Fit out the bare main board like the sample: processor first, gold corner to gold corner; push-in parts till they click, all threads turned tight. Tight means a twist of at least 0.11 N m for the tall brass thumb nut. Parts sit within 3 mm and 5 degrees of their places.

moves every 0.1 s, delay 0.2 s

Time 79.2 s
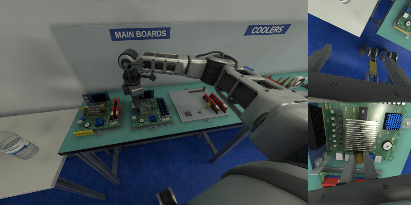C542 R478587341500600500537500407016e549536329 L388545281500600500592500539110e374517215

R499500500500554501500
R499500500500554500500
R499499500500555500500
R499499500500555500500
R500499500500554500500
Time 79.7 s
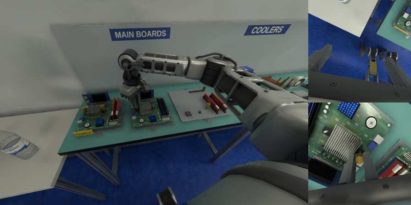C542 R478587341500600500439500421016e548537328 L388545281500600500592500539110e374517215

R500499500500554500500
R500499500500555500500
R500499500500555500500
R500499500500554500500e501499500
R500499500500554500500
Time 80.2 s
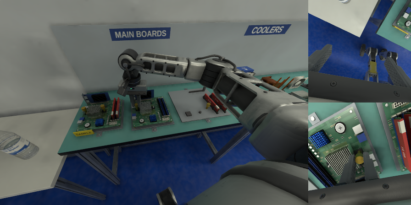C542 R478587341500600500401500513016e548538328 L388545281500600500592500539110e374517215

R500499500500555500500
R500499500500555500500
R500499500500551500500
R500499500500531500500
R500499500500511500500
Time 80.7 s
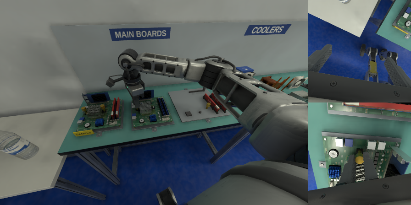C542 R478588342500600500461500592016e548540329 L387546281500600500592500540110e374518216

hold
hold
R500499500500476500510
R500499500500453500509
R501500500500446500500
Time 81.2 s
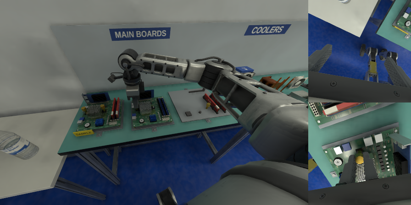C542 R477588342500600500489500599016e548540329 L387546281500600500592500540110e374518216

R501501500500446500500
R500500500500446500500
R499500500500445500500
R500500500500445500500
R500500500500446500500
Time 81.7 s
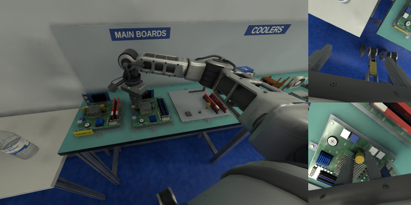C542 R478587341500600500412500547025e548538328 L388545281500600500592500539110e374517215

R500500500500446500500
R500500500500445500500
R500500500500445500500
R500500500500446501500
R500500500500446501500
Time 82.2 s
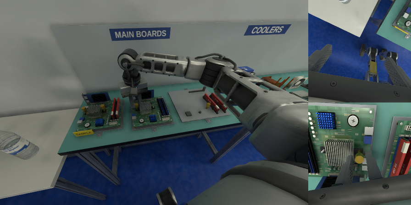C542 R477588342500600500415500447025e548538329 L387546281500600500592500540110e374518216

R500500500500446500500
R500500500500445500500
R500500500500445500500
R500500500500446500500
R500500500500446500500
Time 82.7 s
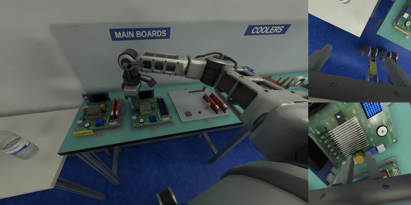C542 R477588342500600500503500400025e548537329 L387546281500600500592500540110e374518216

R500500500500445500500
R500500500500445500500
R500500500500446500500
R500500500500446500500
R500500500500445500500
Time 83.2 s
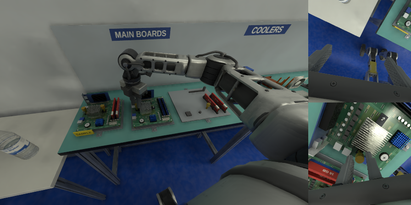C542 R478588342500600500588500452025e548536329 L387546281500600500592500540110e374518216

R500500500500445500500
R500500500500446500500
R500500500500446500500
R500500500500446500500
R500500500500453500493
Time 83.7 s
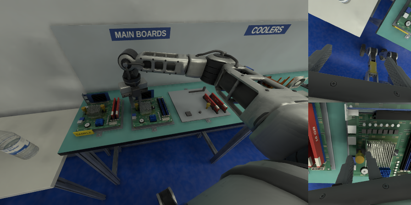C542 R478588342500600500586500552025e548536329 L387546281500600500592500540110e374518216

R500500500500491500500
R500500500500533500493
R500500500500551500500
R500500500500554500493e501498500
R500500500500555500500
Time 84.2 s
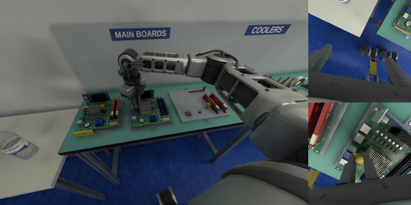C542 R478588342500600500563500578017e548535329 L387546281500600500592500540110e374518216

R500500500500555500500
R500500500500555500504
R500500500500554500500
R500500500500554500500
R500500500500555500500
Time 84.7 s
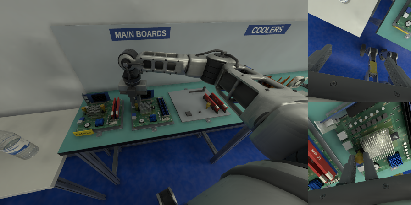C542 R478588342500600500599500485016e549535329 L387546281500600500592500540110e374518216

R500500500500555500500
R500500500500554500500
R500499500500554500500
R500499500500555500500
R500499500500555500500
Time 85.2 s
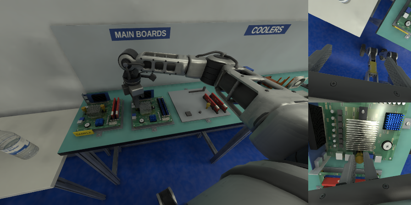C542 R478588342500600500537500407016e549536329 L387546281500600500592500540110e374518216

R500499500500554500500
R499500500500554500500
R499500500500555500500
R500500500500556500500
R500500500500556500500
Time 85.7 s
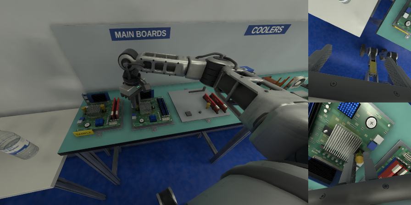C542 R478588342500600500440500420016e548538329 L388546281500600500592500540110e374518216

R500500500500555500500
R500500500500555500500e500500500
R500500500500555500500
R500500500500555500500
R500500500500555500500
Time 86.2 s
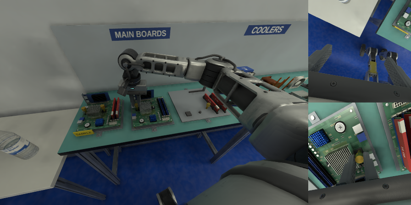C542 R478588342500600500401500513016e548539329 L388546281500600500592500540110e374518216

R500500500500555500500
R500500500500555500500
R500500500500552500500
R500500500500532500500
R500500500500512500500
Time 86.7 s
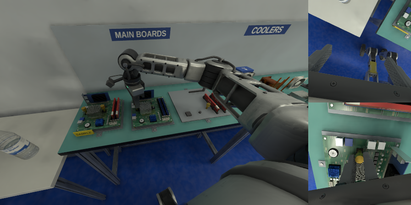C542 R478587341500600500460500592016e548539328 L388545281500600500592500539110e374517215

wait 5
R500501500
hold
hold
R500501500500500500510
hold
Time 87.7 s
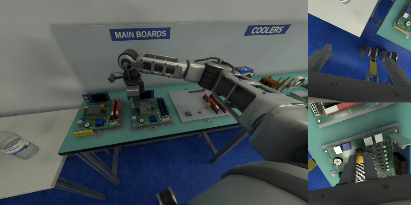C542 R478587341500600500488500599016e548540328 L388545281500600500592500539110e374517215

hold
hold
R500495500500499500500
R500486500500497500500
R506481501500488500500
R515484502500475500500
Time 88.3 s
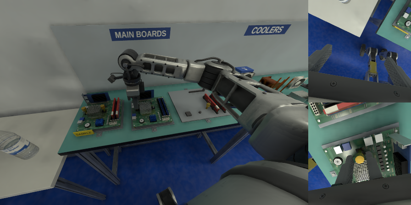C542 R478587341500600500488500599026e548540328 L388545281500600500592500539110e374517215

R521490503500465500500
R523496504500461500500
R524499504500460500500
R527500504500460500500
R529501504500460500500
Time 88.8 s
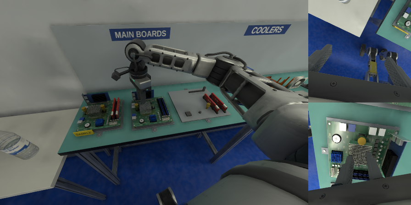C542 R486580342500600500442500581026e556536328 L388545281500600500592500539110e374517215

R531502504500460500500
R531503505500460500500
R531503505500460500500
R531502505500459499500
R532502505500459499500
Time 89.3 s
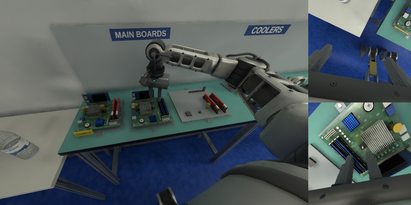C542 R502580345500600500402499518026e571536325 L388545281500600500592500539110e374517215

R532502504500460500500e527494488
R531502504500460500500e524495488
R531502505500460500497
R531503505500460500500
R531502505500459500500
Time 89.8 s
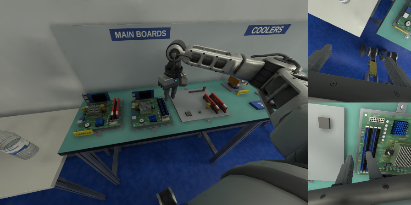C542 R520581347500600500417500445026e586535319 L388545281500600500592500539110e374517215

R531502505500459499500
R531502505500460499500
R532502505500460500500
R532502505500460500500
R531502505500459500500
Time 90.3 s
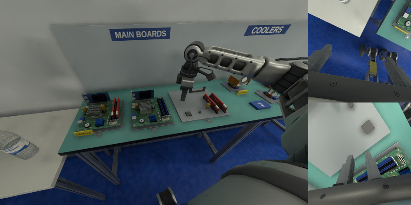C542 R537583350500600500479500402023e597535311 L388545281500600500592500539110e374517215

R531502504500459500500
R531502504500460500500
R531502505500460500500
R531502505500459500500
R530503504500459499500
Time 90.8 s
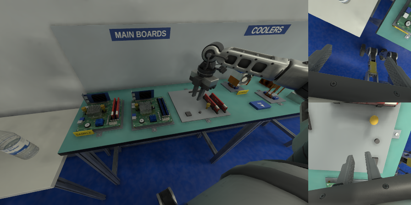C542 R555584352500600500553500415023e606534302 L388545281500600500592500539110e374517215

R529503504501460499500
R525503504500460500500
R522503504500460500500
R519506503500465500500
R518509502500474500500
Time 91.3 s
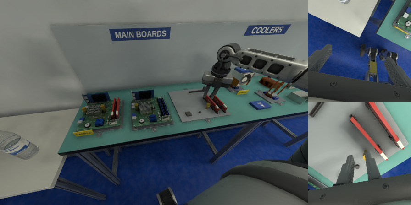C542 R571585355500600500597500476023e611532295 L388545281500600500592500539110e374517215

R513508502500484499500
R506504501500493499500
hold
hold
R500508501
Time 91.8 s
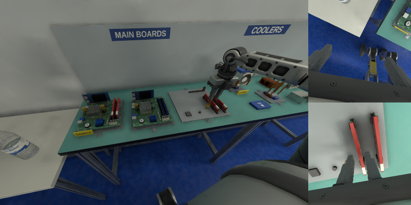C542 R579589356500600500598500518023e613532293 L388545281500600500592500539110e374517215

R500515502
R499514501
R499509500
R500505500
hold
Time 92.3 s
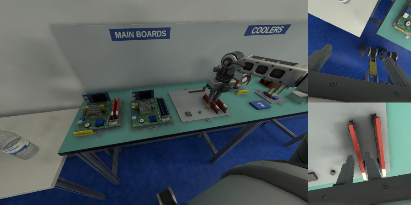C542 R579593357500600500598500518023e613533293 L388545281500600500592500539110e374517215

R500500500
R500499500500500500477
hold
R500500500
hold
